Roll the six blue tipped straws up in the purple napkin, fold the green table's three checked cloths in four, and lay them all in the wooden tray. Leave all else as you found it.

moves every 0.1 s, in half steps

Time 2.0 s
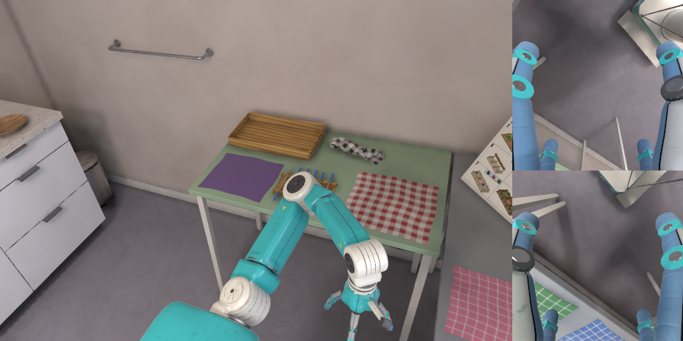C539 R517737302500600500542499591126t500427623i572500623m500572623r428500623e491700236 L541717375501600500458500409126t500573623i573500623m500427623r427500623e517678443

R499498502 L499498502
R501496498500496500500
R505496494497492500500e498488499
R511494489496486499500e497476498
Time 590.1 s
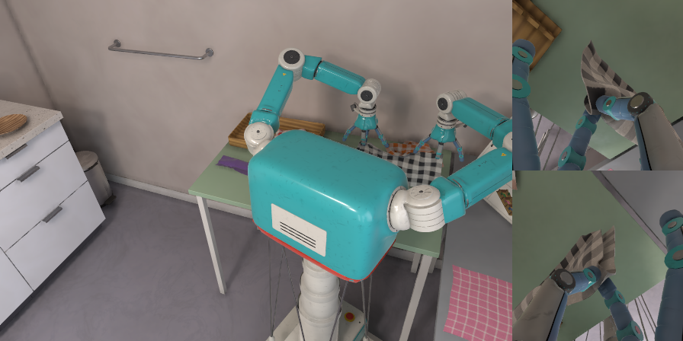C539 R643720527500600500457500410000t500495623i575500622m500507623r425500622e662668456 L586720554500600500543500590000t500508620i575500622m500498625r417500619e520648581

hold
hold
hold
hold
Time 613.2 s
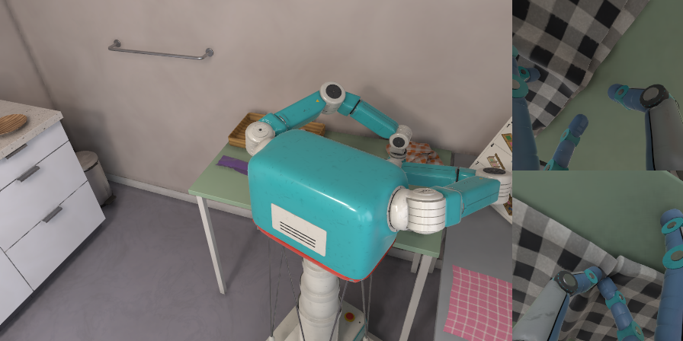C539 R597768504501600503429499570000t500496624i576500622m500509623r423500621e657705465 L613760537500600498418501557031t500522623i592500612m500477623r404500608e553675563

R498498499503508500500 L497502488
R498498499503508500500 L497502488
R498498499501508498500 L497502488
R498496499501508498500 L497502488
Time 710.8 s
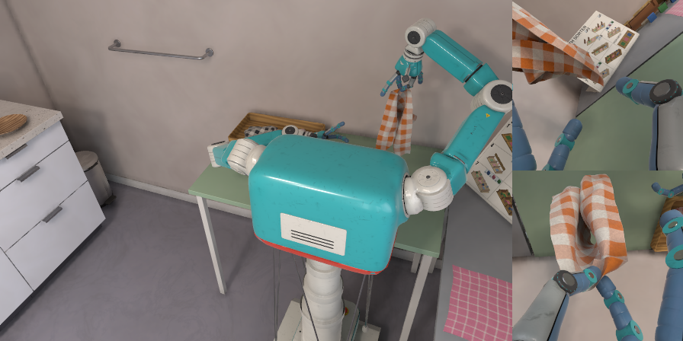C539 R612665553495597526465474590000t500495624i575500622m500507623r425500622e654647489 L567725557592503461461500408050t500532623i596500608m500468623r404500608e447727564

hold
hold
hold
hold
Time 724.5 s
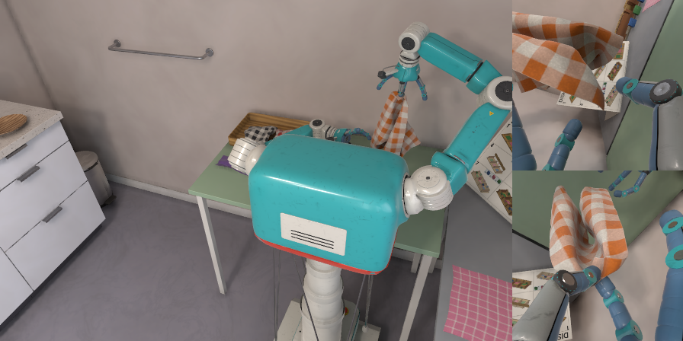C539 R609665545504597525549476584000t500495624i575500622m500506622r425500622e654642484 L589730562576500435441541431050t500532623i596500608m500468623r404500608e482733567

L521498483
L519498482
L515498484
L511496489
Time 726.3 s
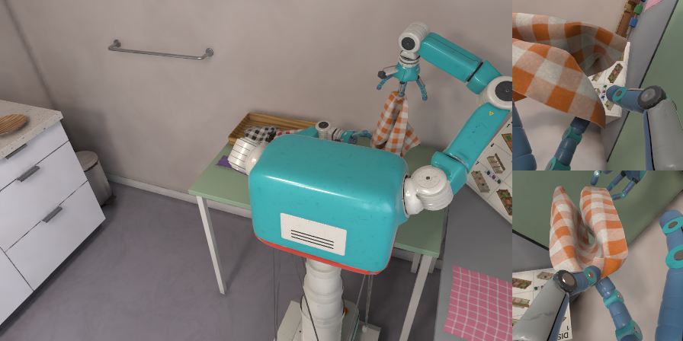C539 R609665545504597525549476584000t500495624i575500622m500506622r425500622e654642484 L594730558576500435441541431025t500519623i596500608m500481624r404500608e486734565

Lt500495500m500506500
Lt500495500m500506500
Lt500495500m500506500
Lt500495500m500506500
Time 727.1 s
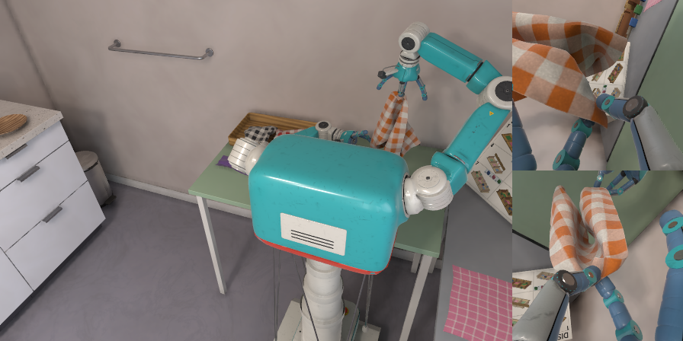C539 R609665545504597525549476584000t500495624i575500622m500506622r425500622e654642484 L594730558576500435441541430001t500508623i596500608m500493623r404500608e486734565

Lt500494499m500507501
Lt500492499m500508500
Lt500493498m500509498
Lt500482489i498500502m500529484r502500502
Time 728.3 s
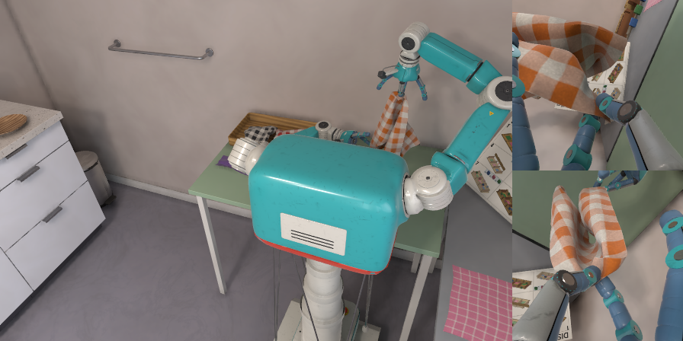C539 R609665545504597525549476584000t500495624i575500622m500506622r425500622e654642484 L594730558576500435441541431000t500507626i585500617m500496627r415500617e486734565

Li494500503r505500503
Li495500503
Li496500502r503500502
Li496500502r502500501
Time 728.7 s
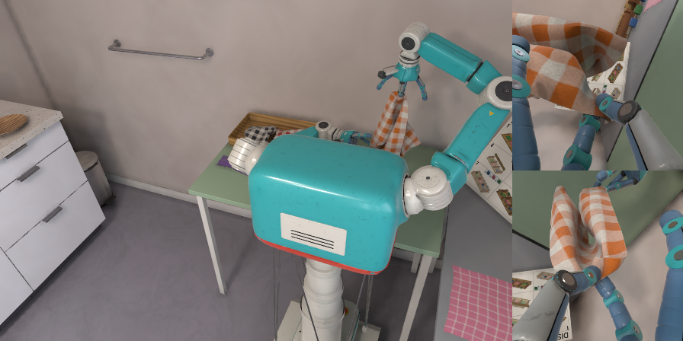C539 R609665545504597525549476584000t500495624i575500622m500506622r425500622e654642484 L594730558576500435441541431000t500507626i579500620m500496627r419500620e486734565

hold
hold
Li498500501r501500500
hold
Lr502500501
Lr503500501
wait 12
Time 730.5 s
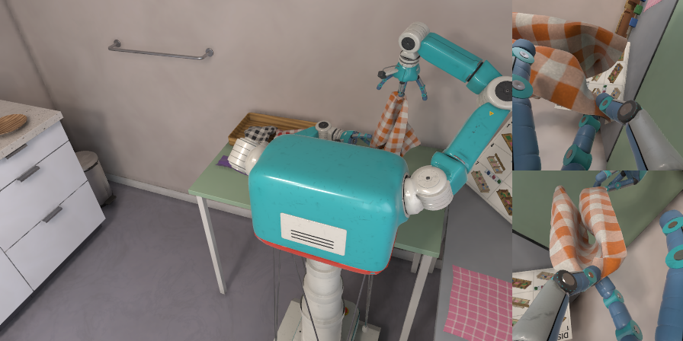C539 R609665545504597525549476584000t500495624i575500622m500506622r425500622e654642484 L594730558576500435441541431000t500507626i576500622m500496627r424500622e486734565

hold
hold
hold
R500498497 L498496499500498503500
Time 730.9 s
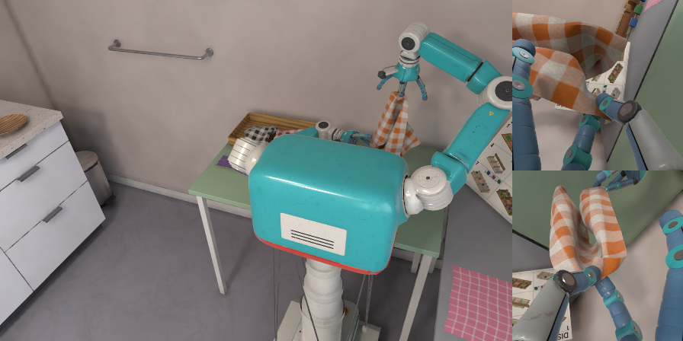C539 R609665545504597525549476584000t500495624i575500622m500506622r425500622e654642484 L594730558577500436441541430000t500507626i576500622m500496627r424500622e486734565

L497494498499496507500
R502500497 L494490498500496510500
R504500498 L493490499501496511500
R504502498 L493490499502494514500
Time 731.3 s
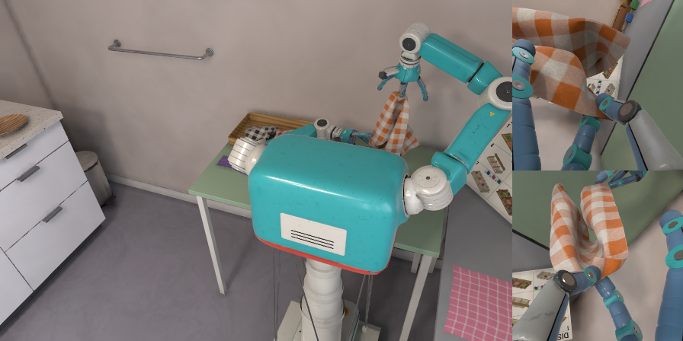C539 R610665544504597525549476584000t500495624i575500622m500506622r425500622e655642484 L593729558578507438441537429000t500507626i576500622m500496627r424500622e483732568

R504502498 L493488499502492517500
R504502495500500497500 L493488499502492517500
R504502495 L493486499502492517500
R504502498 L491488498501494518500e482460524
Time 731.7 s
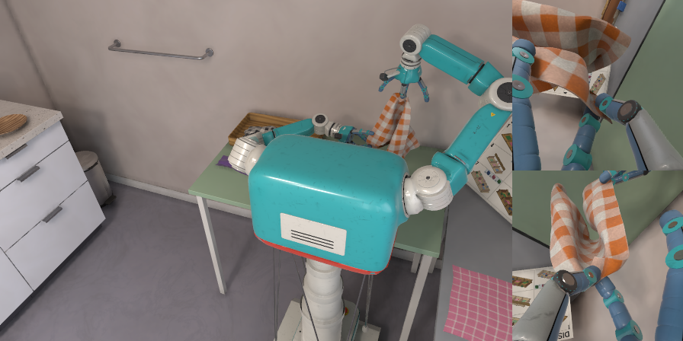C539 R611666544505597525549476584000t500495624i575500622m500506622r425500622e655643484 L592727558580518443441530425000t500507626i576500622m500496627r424500622e479725572

R504502498 L491488498501494516500e483458522
R504502498498498499500 L493488499501492516500e485460519
R504500498 L493486499502492517500
R505502496 L493488499502492517500
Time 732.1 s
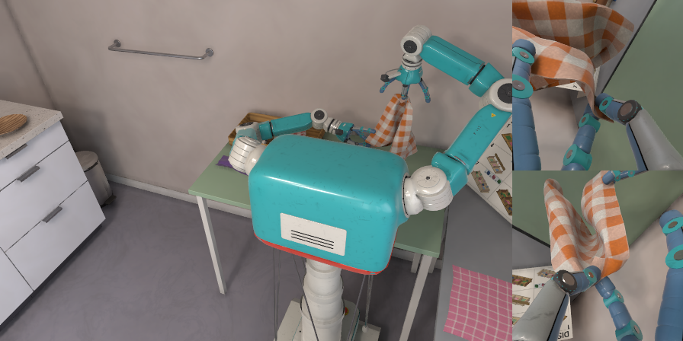C539 R612667544506597524548476584000t500495624i575500622m500506622r425500622e656644483 L590725559581529448442524422000t500507625i575500622m500496627r424500622e476716577

R505502496 L493488499502492517500
R504502498 L493486499502494517500
R505502496 L492486501502494517500
R506502495498498499500 L490484500502494517500
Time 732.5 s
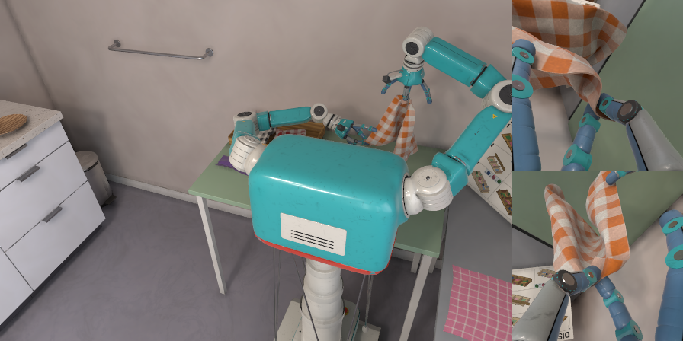C539 R613668544506597524548476584000t500495624i575500622m500506622r425500622e657644483 L589724559579539453443518420000t500507625i575500622m500496627r424500622e474706580

R506502495 L487482500502494517500
R508502496 L486478502505494516500m500552443
R509502495498500499500 L487478500507494518500
R509502495e505498491 L487478500507496518500
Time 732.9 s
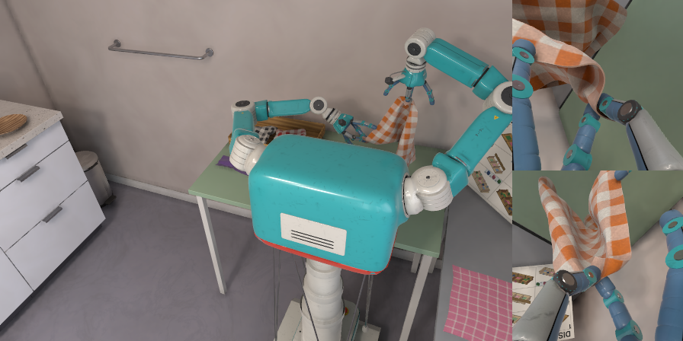C539 R615670543506597523547477585000t500495624i575500622m500506622r425500622e658645482 L586719560575552459445514418000t500507625i575500622m500496627r424500622e473695582

R509502495498498499500 L488478503505496516500
R509502495 L486478502505494516500
R509504495 L487478500505494516500
R509502495498500499500 L486480502504496518500
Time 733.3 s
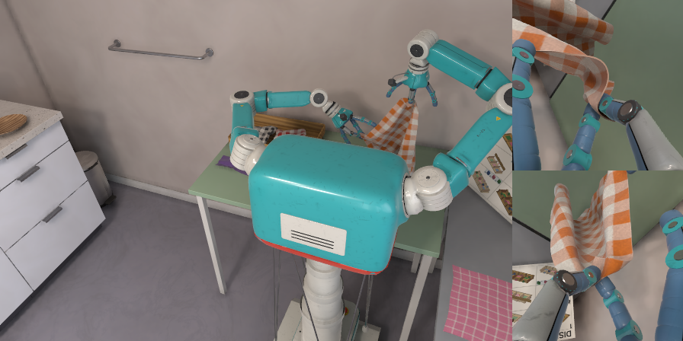C539 R618671542506597522547477585000t500495624i575500622m500506622r425500622e659645480 L583716561569563464447510416000t500507625i575500622m500496627r424500622e473685583

R509502495498498499500 L488478503504496518500
R511502496497498500500 L488478503505494516500
R512502494 L487478500507494518500
R509502495498500499500 L486478502507494518500
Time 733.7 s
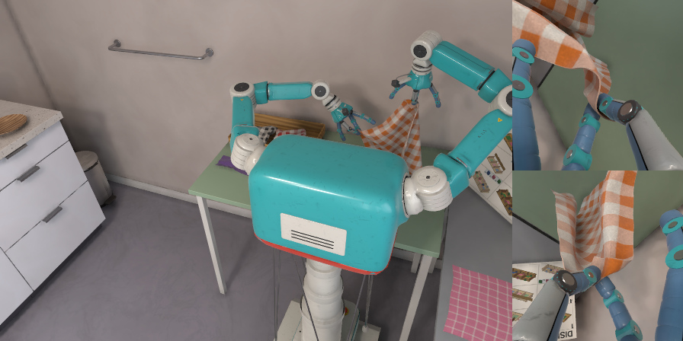C539 R620672542506598521546479586000t500495624i575500622m500506622r425500622e661646479 L580712562561573470449507414000t500507625i575500622m500496627r424500622e475676582

R508502493 L486478502505494516500
R509504495498498499500 L486480502505496516500
R509504495 L489478501507496518500
R508504496 L492476501507496518500
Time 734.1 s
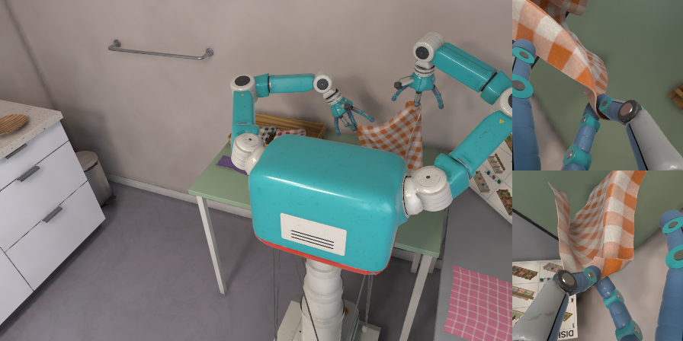C539 R622673541507598520545479587000t500495624i575500622m500506622r425500622e662647478 L577708563553581475452504412000t500506625i575500622m500495627r424500622e476669581

R508502496498498499500 L493472499508496516500e515458491
R507502498 L494472501509496515500t500464467
R507504498497500500500 L496470499509496515500
R505504496 L497468498511498516500
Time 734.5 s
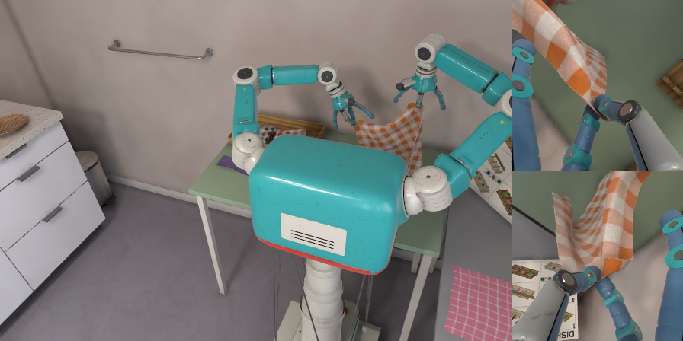C539 R624675541507598518545481587000t500495624i575500622m500506622r425500622e663648478 L576702564544588483454505411000t500506625i575500622m500495627r424500622e480660579

R505502496497498500500 L497468498512498514500
R505502496 L497468498512496514500
R505504496 L496470499511496516500
R505504496498500499500 L497470500511496516500
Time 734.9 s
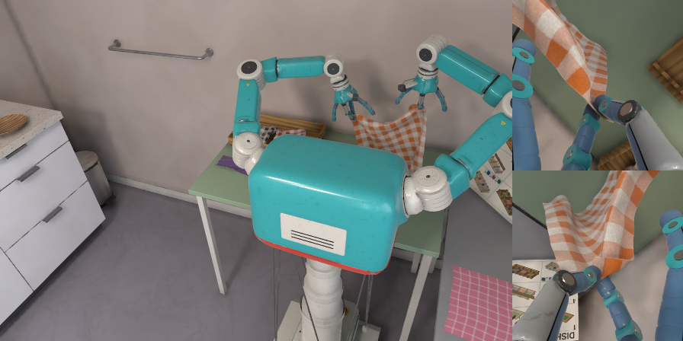C539 R625676540506598517544482588000t500495624i575500622m500506622r425500622e663649477 L575696564535593490456507411000t500506625i575500622m500495627r424500622e485653576

R505504496497498500500 L497470500509498515500
R505504496497498500500 L496468499510498513500
R505502496 L497468498512496514500
R505502496498500499500 L497468498511496516500
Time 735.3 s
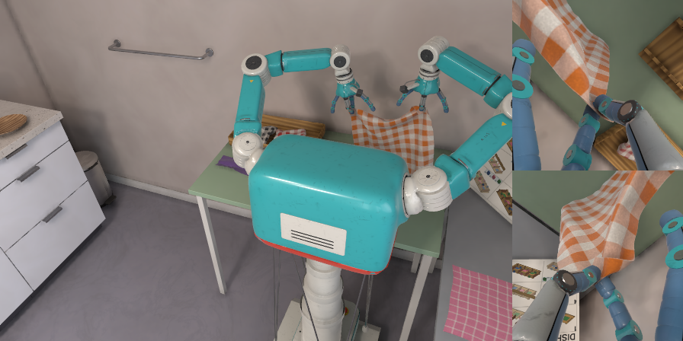C539 R627677540506599516543483589000t500495624i575500622m500506622r425500622e664650477 L574689565523597500457510410000t500506625i575500622m500495627r424500622e490647573

R505504496 L497470498511496516500
R505504496497498500500 L496470499511496516500
R505502496 L496470499512498514500
R505502496 L498472499510498513500
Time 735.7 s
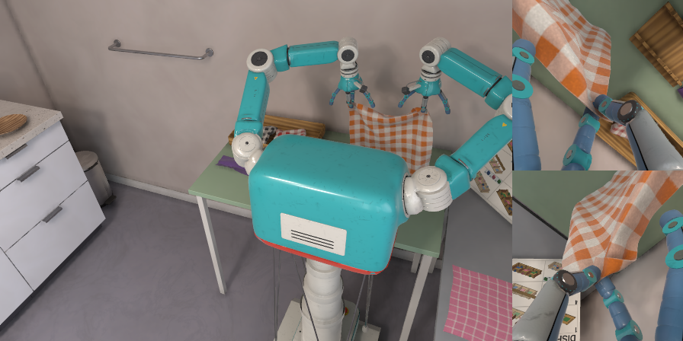C539 R628679539506599514542485589000t500495624i575500622m500506622r425500622e665651476 L573683565512599508458513410000t500505625i575500622m500495627r424500622e495641568

R504502498497500500500 L498476499509498512500
R504502498 L497480500505498509500
L498484499505498506500e511484486
R500498497 L497490498
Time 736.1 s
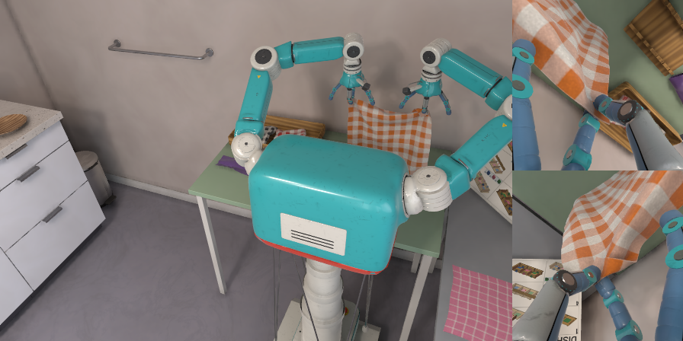C539 R629680539506599513543486589000t500495624i575500622m500506622r425500622e665651476 L573680565506599512458514410000t500505625i575500622m500495627r424500622e498638565

hold
L498498499
hold
hold
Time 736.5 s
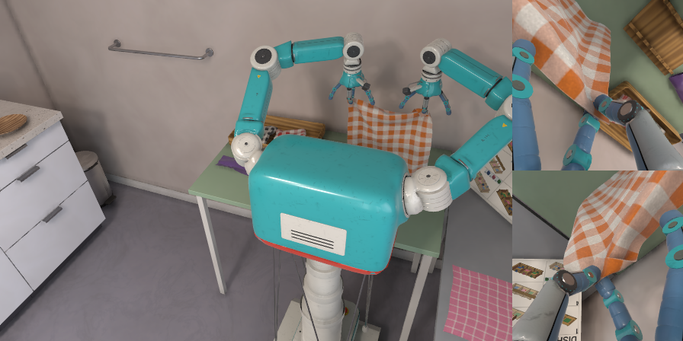C539 R629680539506599513542486589000t500495624i575500622m500506622r425500622e665651476 L573680565506599513458514410000t500505625i575500622m500495627r424500622e498637565

hold
hold
hold
hold
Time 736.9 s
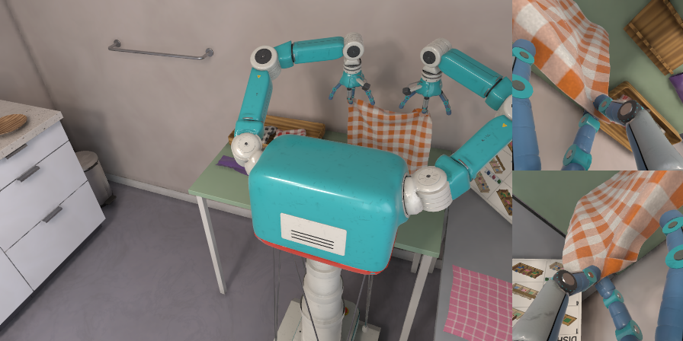C539 R629680539506599513542486589000t500495624i575500622m500506622r425500622e665651476 L573680565506599513458514410000t500505625i575500622m500495627r424500622e498637565

hold
hold
hold
hold
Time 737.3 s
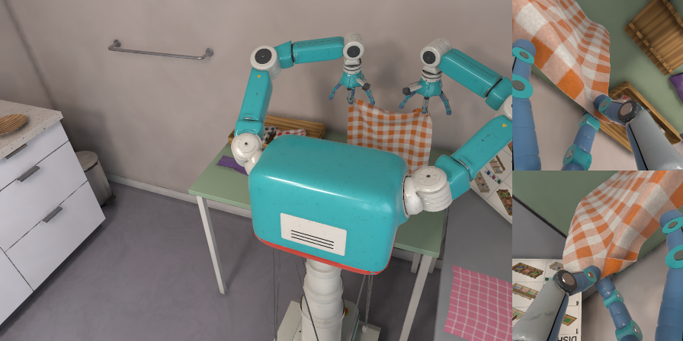C539 R629679539506599513542486589000t500495624i575500622m500506622r425500622e665651476 L573680565506599513458514410000t500505625i575500622m500495627r424500622e498637565

hold
hold
hold
hold
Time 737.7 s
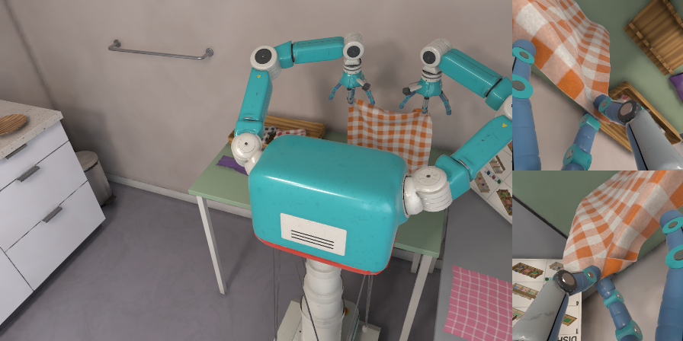C539 R629679539506599513542486589000t500495624i575500622m500506622r425500622e665651476 L573680565506599513458514410000t500505625i575500622m500495627r424500622e498637565

hold
hold
hold
hold
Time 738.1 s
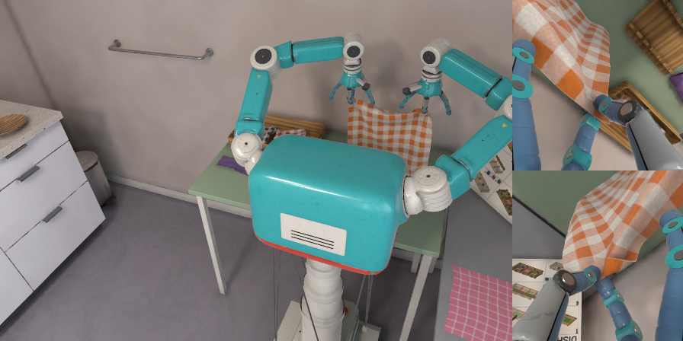C539 R629680539506599513542486589000t500495624i575500622m500506622r425500622e665651476 L573680565506599513458514410000t500505625i575500622m500495627r424500622e498637565

hold
hold
hold
hold
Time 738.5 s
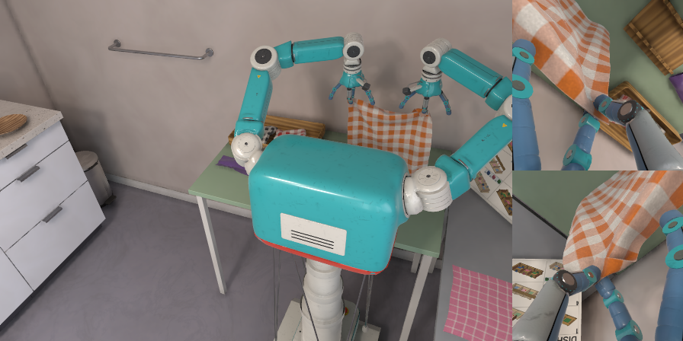C539 R629680539506599513542486589000t500495624i575500622m500506622r425500622e665651476 L573680565506599513458514410000t500505625i575500622m500495627r424500622e498637565

hold
hold
hold
hold
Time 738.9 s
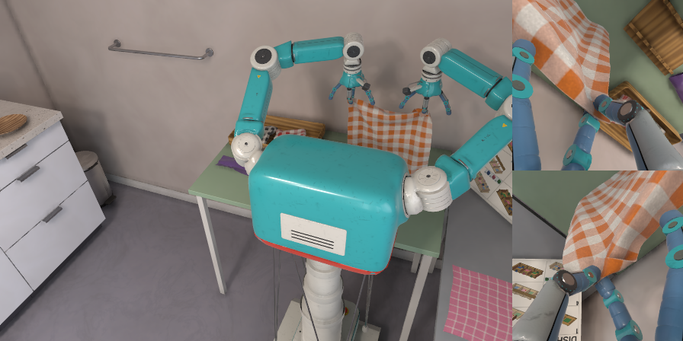C539 R629679539506599513542486589000t500495624i575500622m500506622r425500622e665651476 L573680565506599513458514410000t500505625i575500622m500495627r424500622e498637565

hold
hold
hold
hold
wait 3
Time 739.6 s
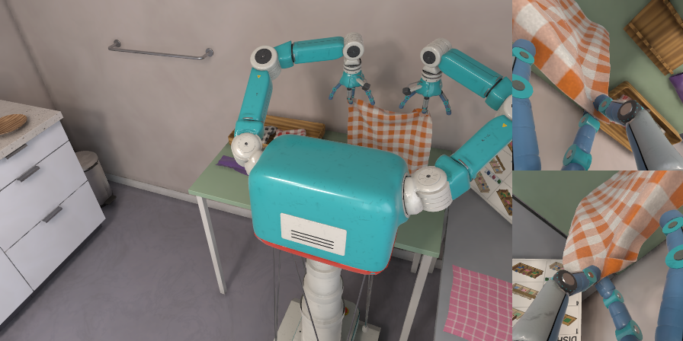C539 R629680539506599513542486589000t500495624i575500622m500506622r425500622e665651476 L573680565506599513458514410000t500505625i575500622m500495627r424500622e498637565

hold
hold
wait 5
B500500498
B500500489
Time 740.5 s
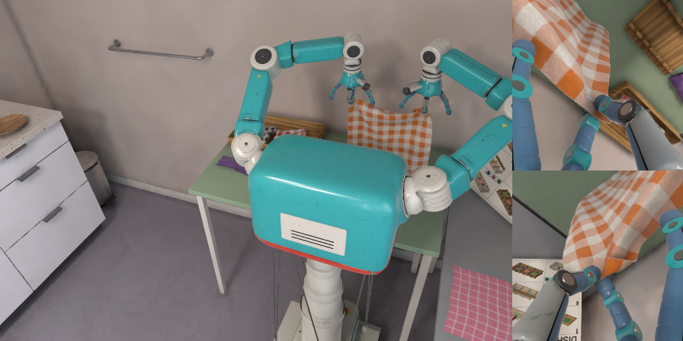C539 R629680539506599513543486589000t500495624i575500622m500506622r425500622e665651476 L573680565506599513458514410000t500505625i575500622m500495627r424500622e498637565

B500500472
R501498496 L501496496 B500499454
R502498494 B500498444
B500496441
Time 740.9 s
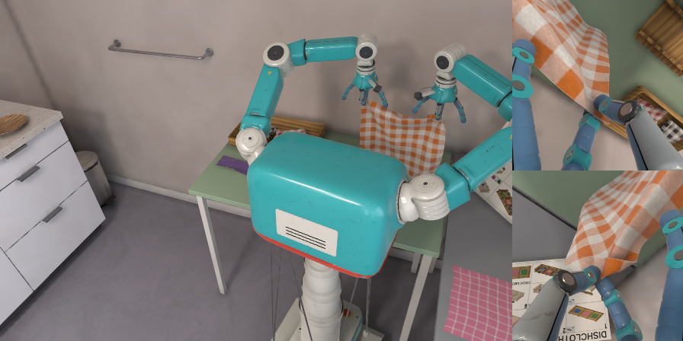C539 R637680526508599512555486583000t500495624i575500622m500506622r425500622e664651461 L586679559508599512446514417000t500505625i575500622m500495627r424500622e510637569

R500498500 B500494444
B500492453
R498496499 B500490470
Lm500553442 B500489487
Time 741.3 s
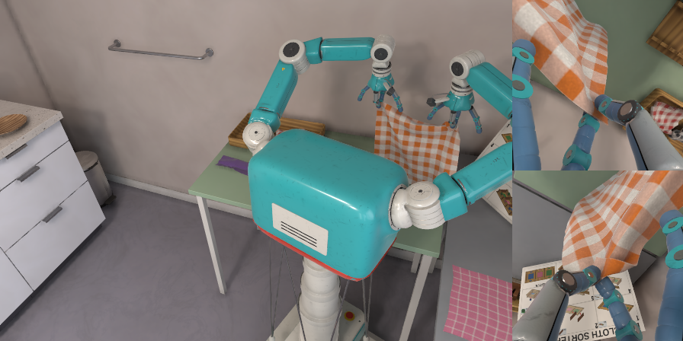C539 R643680514509599511564486576000t500495624i575500622m500506622r425500622e662651444 L596680554509599511437514424000t500505625i575500622m500495627r424500622e523637572

R496496502 L496498502
R496496499
hold
hold
